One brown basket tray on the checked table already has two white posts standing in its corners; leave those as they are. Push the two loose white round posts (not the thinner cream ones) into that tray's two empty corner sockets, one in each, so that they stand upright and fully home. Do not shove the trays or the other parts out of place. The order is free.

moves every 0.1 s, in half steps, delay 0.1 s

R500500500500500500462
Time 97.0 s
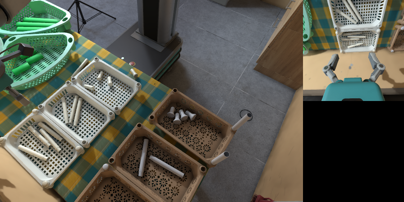C561 R413609311500600500580500440070e420560335

R516500497501492502500
R543500493507478505500
R571498486511464507500
R590498481515452509500
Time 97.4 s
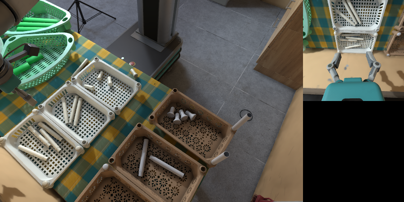C561 R419609310498600503587503450056e425560333

R599496479518446509500
R602494477519446511500
R601494475518448509500
R601492475519448508500
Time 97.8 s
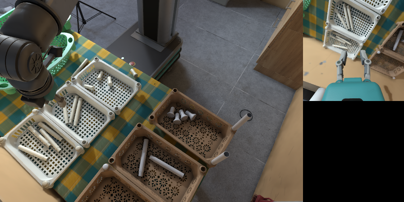C561 R441608305487598513598515489032e448560325

R601492473520448509500
R599490469519450508500
R597488468521450506500
R599488467523450507500
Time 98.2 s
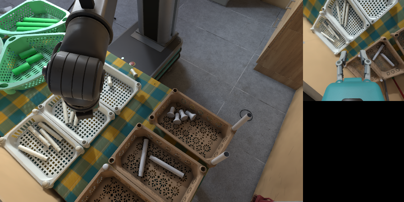C561 R464606299474595520593519530032e473560316

R599488464523452507500
R598486465523454507500
R595484465523456507500
R595484462523458507500
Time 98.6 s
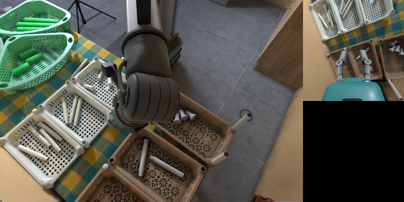C561 R486603292460589524574515565032e499560306

R595484462523460507500
R595482462525462506500
R583484466522468505500
R563488473517476505500
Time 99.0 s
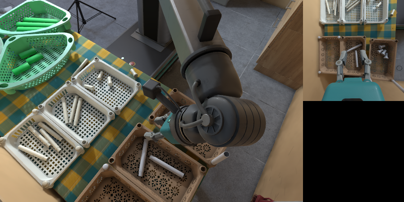C561 R507600284448582526551505586032e524560297

R536492484511486504500
hold
R500500500
hold
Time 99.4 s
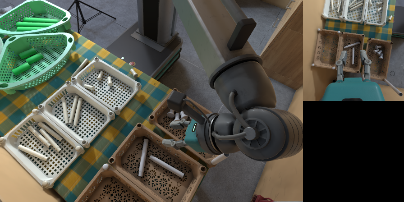C561 R513598281444579526543500590032e535560292

hold
R500504500
R500512500e501512502
R500522500e500522503
R500532500e500532503
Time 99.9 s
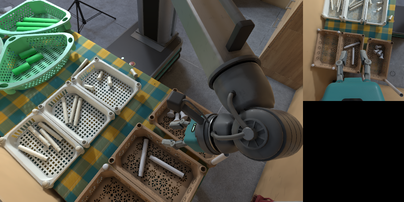C561 R513599281444579526543500590032e534561292

R500542500e498540501
R500550500e497544503
R500556500e494544505
R498554501e495544504
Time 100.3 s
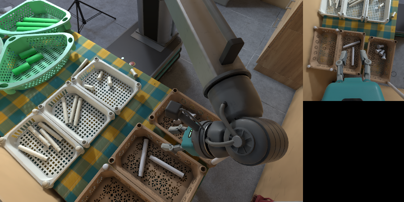C561 R513608281445579526543500590032e534569292

R500554500e497542503
R500552500e500542503
R500550500e501542502
R500552500e500544503
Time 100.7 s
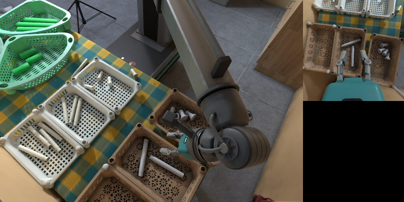C561 R513619281446580526543500590032e534579293

R500552500e500542503
R500550500e500544503
R500552500e500544503
R500552500e500542503
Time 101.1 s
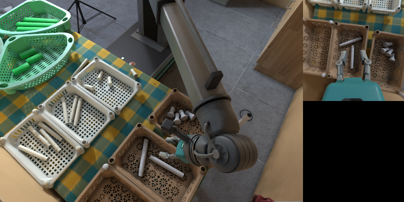C561 R513628281445580526543500590032e534589293

R500552500e500542503
R500552500e500542503
R500552500e500542503
R500550500e500542503
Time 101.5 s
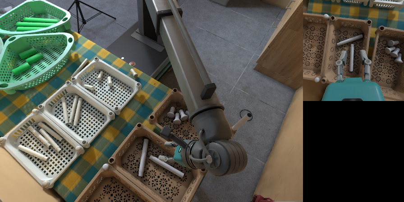C561 R513639281446580526543500590032e534599293

R500546500e503542500
R500536500e504540499
R500522500e503524500
hold
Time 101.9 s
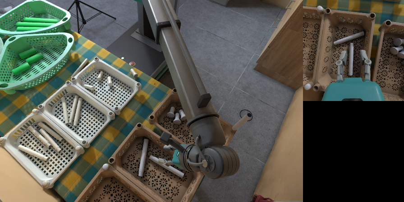C561 R513648281444579526543500590032e534609292

hold
hold
hold
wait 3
R498500488500504500500
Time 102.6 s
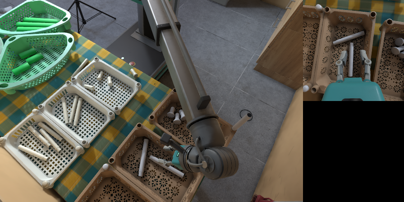C561 R513649281444579526543500590032e534610292

R497500477500508500500
R496500483
R498500494
hold
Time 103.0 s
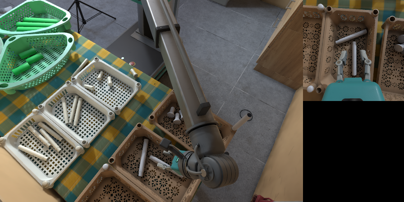C561 R513649277445579529546500589032e534610288

hold
R500504500
R500516500e500516500
R500532500e500532500
R500546500e497540503
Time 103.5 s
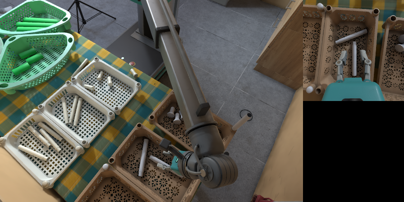C561 R513650277445579528546500589032e534612288

R500554500e495544504
R500556500e495544504
R501552502e497544503
R501546502e501542502
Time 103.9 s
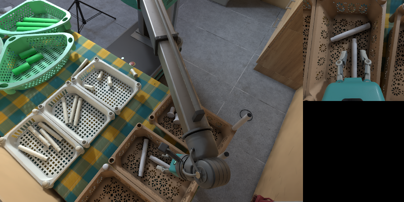C561 R513660277446580528546500589032e533622288

R500534500e504540499
R500518500e502520499
hold
hold
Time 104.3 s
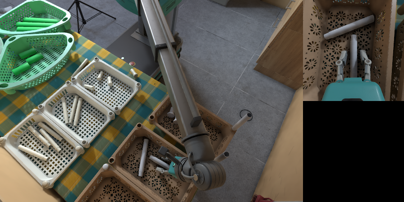C561 R513668277445579529546500589032e534629288

R500498500
hold
R500498500500500500468
hold
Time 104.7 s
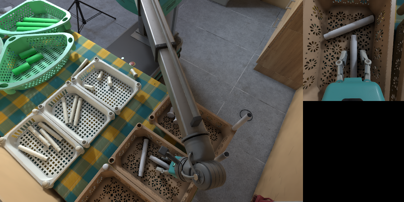C561 R513668277445579528546500589032e534629288

hold
hold
hold
hold
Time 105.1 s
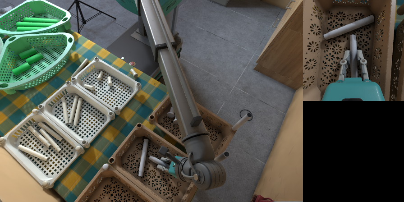C561 R513668277445579528546500589015e534629288

hold
hold
R500496500
R500486500e500486500
R500472500e500472500
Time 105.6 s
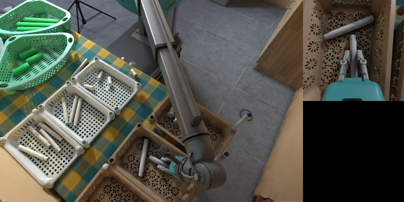C561 R513667277445579529546500589015e534629288

R500458500e500462500
R500448500e502456499
R500444500e503456497
R500444500e503456497
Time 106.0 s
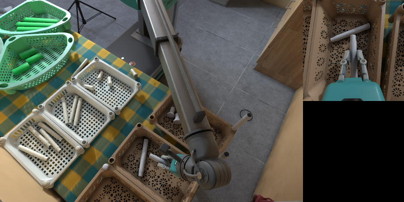C561 R513658277444578529546500589015e534621288

R500446500e502458499
R500446500e500458500
R500448500e500458500
R500450500e498458501
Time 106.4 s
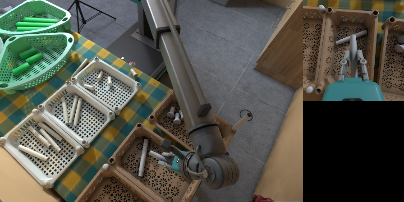C561 R513648277444577529546500589015e534611287

R498450501e498458501
R498450501e498458501
R500454500e498458501
R500466500e497462503
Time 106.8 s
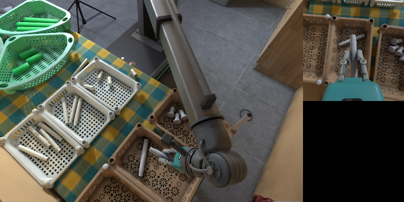C561 R513638277444578529546500589015e534601288

R500482500e497480503
hold
hold
hold
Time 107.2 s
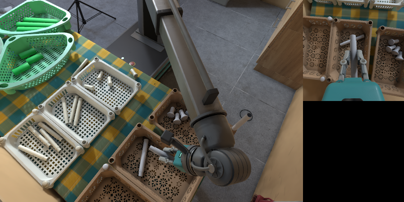C561 R513635277445579528546500589015e533596288

hold
R500510523483502495500
R503522549467504488500
R508528573452506479500
R512530585443508474500
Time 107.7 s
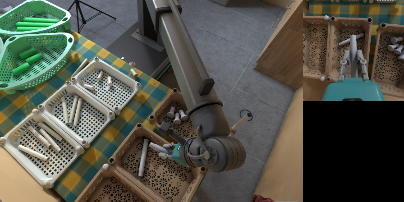C561 R513637282449584520548509588015e532596297

R518522593439514469500
R523512592440516464500
R526502590443518461500
R528492593446520459500
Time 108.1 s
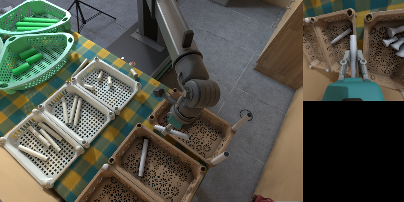C561 R516642302470594484560532573015e525596334

R530484591451520455500
R527474591454520452500
R523468589457520453500
R520462589461520455500
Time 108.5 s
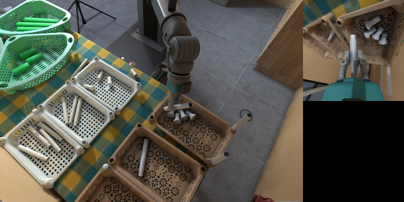C561 R522639322496587451582531549015e518596370

R519458587464518455500
R515454586466516455500
R508462568476512463500
R505472547484508474500
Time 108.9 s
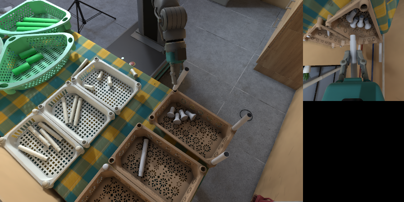C561 R526629342515569429595510530015e512596401

R502486522492504486500
hold
hold
R500500500
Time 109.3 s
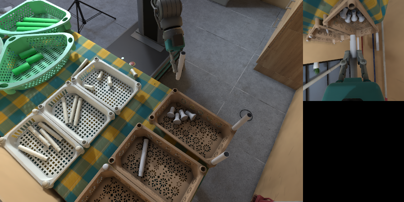C561 R527626348520561423597500526015e510596410

hold
R500510500e501510502
R500526500e502526499
R500542500e502538499
R500550500e502544499
